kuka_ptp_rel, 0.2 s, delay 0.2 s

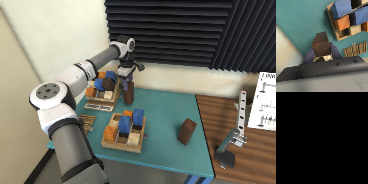R joints -32 102 86 76 80 96 78, 837 -67 191, 1 -1 -100, -84 54 -1, 49. Torso joints 590. Base. Camera 255 -16 613, 77 -14 -63, -18 -98 0

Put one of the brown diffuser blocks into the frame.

PTP_REL {A1 -6.71, A2 0.45, A3 -2.53, A4 7.64, A5 -1.60, A6 0.58, A7 -4.88}
GRIP(39.0)
